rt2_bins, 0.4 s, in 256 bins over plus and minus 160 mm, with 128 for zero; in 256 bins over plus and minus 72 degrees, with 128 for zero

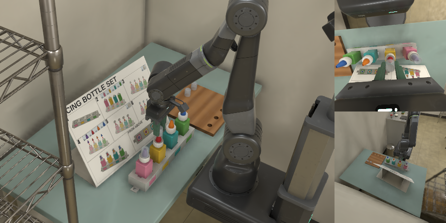R 338 29 178, 0 0 -100, 1 100 0, 25. Base. Camera -210 1024 1242, 35 -67 -65, -86 -51 6

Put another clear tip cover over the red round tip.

0 128 128 109 128 128 128 255 128 128 128
